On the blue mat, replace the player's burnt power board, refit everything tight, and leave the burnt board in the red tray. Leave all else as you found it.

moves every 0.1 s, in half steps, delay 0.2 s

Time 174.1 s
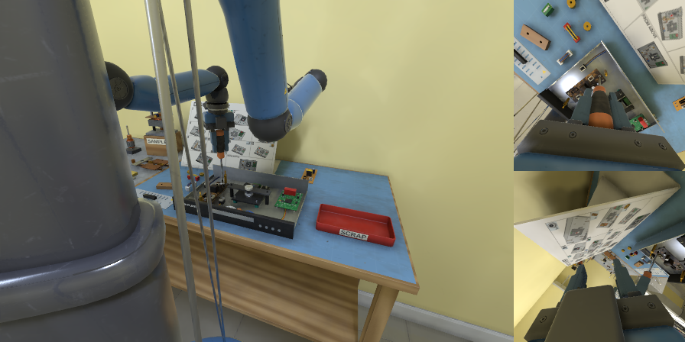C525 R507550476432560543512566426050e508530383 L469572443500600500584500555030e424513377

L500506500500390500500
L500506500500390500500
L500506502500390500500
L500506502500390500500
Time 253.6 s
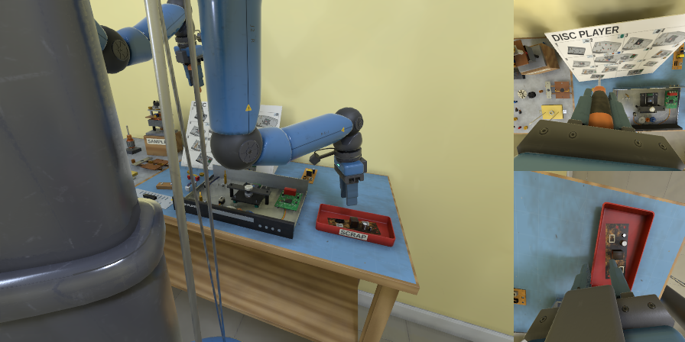C525 R569592401518598497505496400036e493535357 L444522482508597523584506446029e415495399

R477506620495444511500
R477506620497444512500
R479506620498444510500
R479508620498444510500
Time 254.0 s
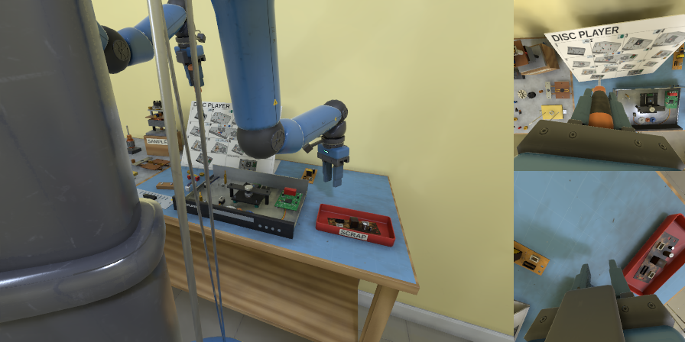C525 R563593430511599498551493414036e506533373 L445522482508597523584506446029e415495399

R480510618500444510500
R480508616500446510500
R482506598500452508500
R485504575503464507500
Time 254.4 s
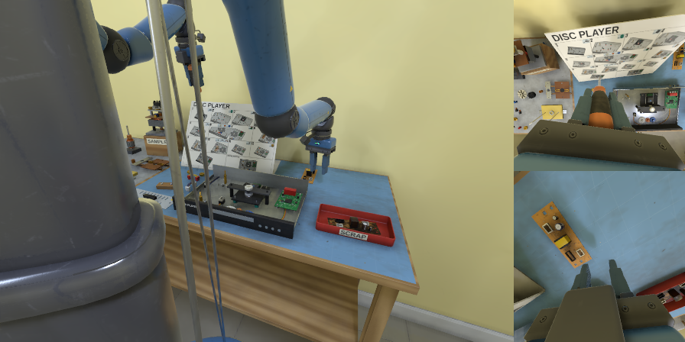C525 R558595457504600499583496444036e515525393 L445522482508597523584506446029e415495399

R492504545503478503500
R496500518
hold
hold
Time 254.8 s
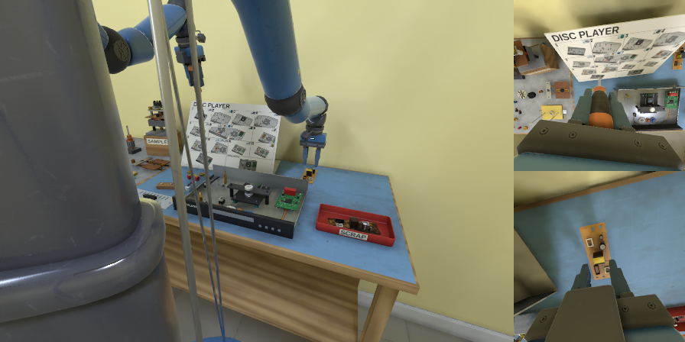C525 R556596471500600500594500465036e518519403 L445522482508597523584505446029e415495399

hold
hold
hold
hold
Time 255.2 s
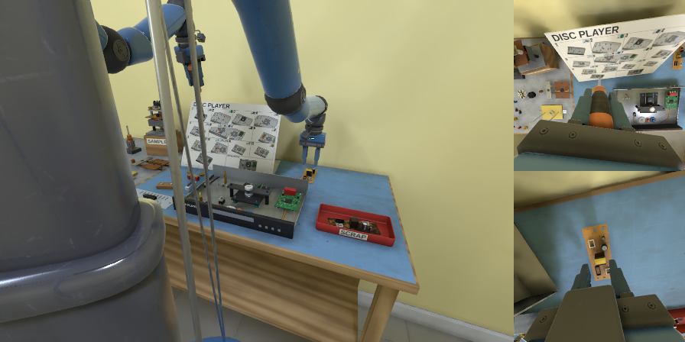C525 R556596471500600500593500464036e518519402 L444522482508597523584506446029e415495399

hold
R502512498
R502526498
R502536498
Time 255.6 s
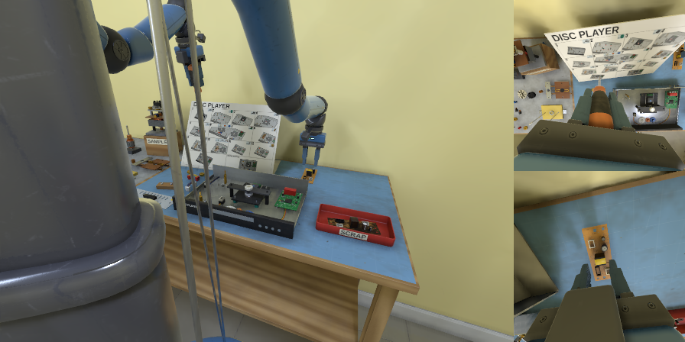C525 R556596471500600500593500464036e518519402 L445522482508597523584505446029e415495399

R502538500
R500530500
R500516500
R500506500
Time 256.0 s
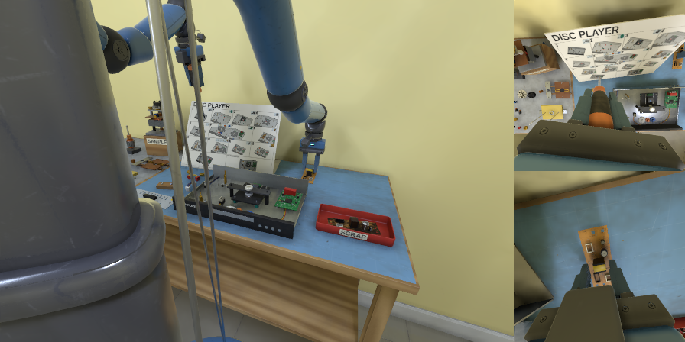C525 R556604471500600500593500464036e520516406 L445522482508597523584506446029e415495399

hold
hold
hold
R498500498500500500481
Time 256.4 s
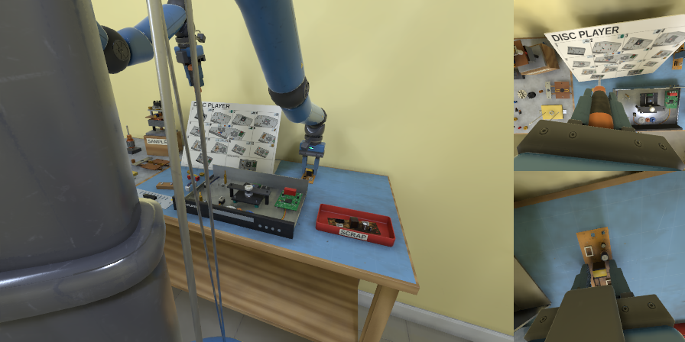C525 R556606471500600500593500464036e521515406 L445522482508597523584505446029e415495399

hold
hold
R500498500
hold
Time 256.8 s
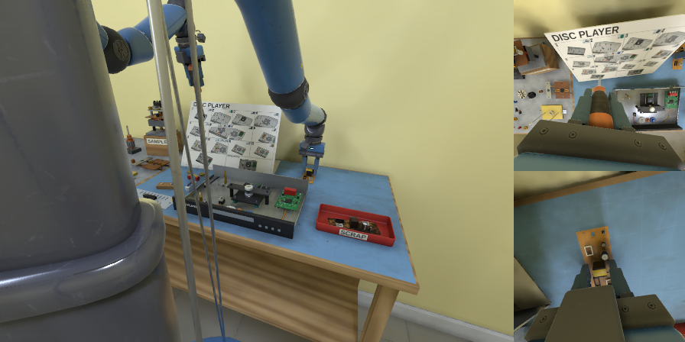C525 R556606471500600500593500464030e520516406 L445522482508597523584505446029e415495399

hold
R500496500
R500486500500500500496
R500472498
R497452495
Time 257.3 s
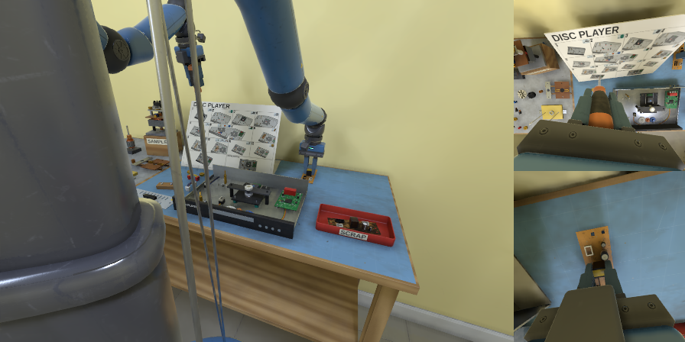C525 R556605471500600500593500464021e520516406 L445522482508597523584505446029e415495399

R490436488
R475438474
R457448462
R435458451
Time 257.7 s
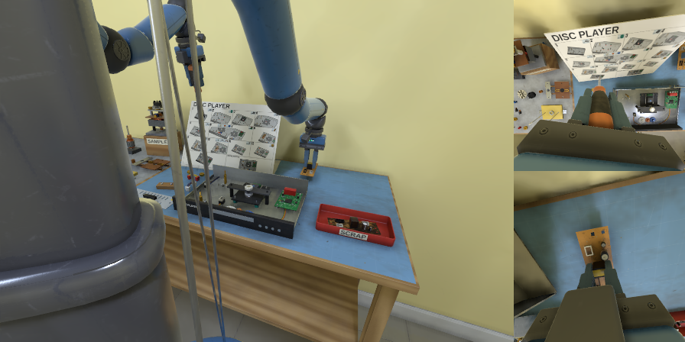C525 R555596470500600500593500464021e517520401 L445522482508597523584505446029e415495399

R418468445
R407478440
R398484441
R392490441
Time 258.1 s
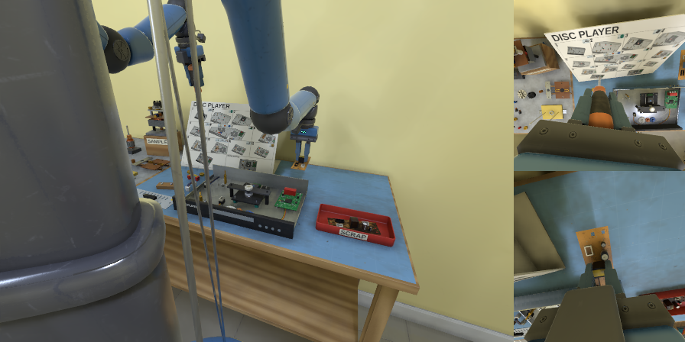C525 R543586460501600501593500464021e508529387 L445522482508597523584506446029e415495399

R392494443
R391498445
R388502449
R388506451
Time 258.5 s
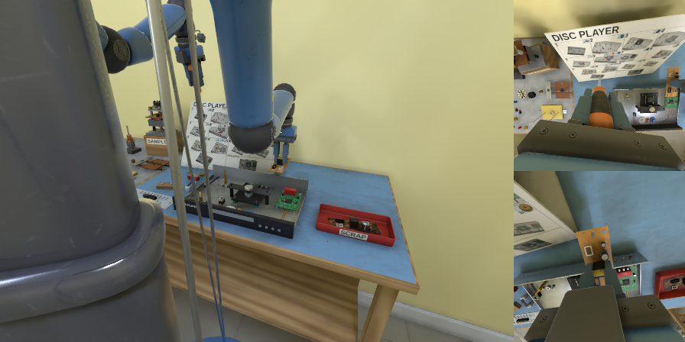C525 R517583446501600500593499464021e496535367 L444522482508597523584505446029e415495399

R388506451
R388508452
R387510456500498502500
R387514467
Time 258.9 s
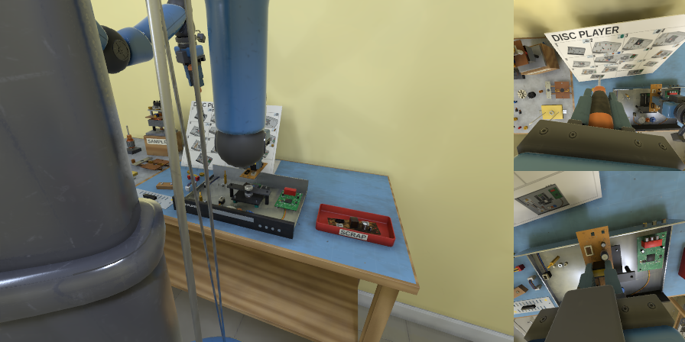C525 R496584436501600500593499464021e493535357 L444522482508597523584506446029e415495399

R391514476
R414512491
R441510505
R470506508
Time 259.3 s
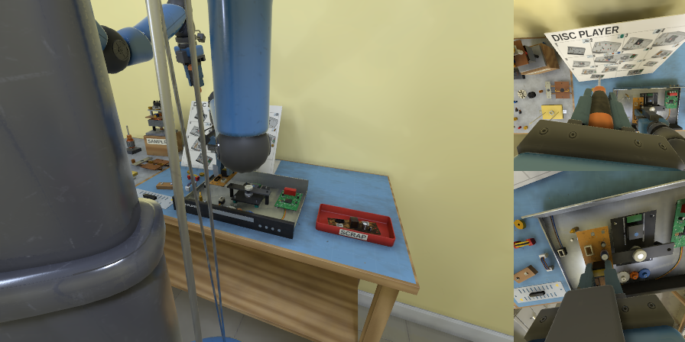C525 R470587428501600500594499465021e495535353 L445522482508597523584506446029e415495399

hold
hold
hold
hold
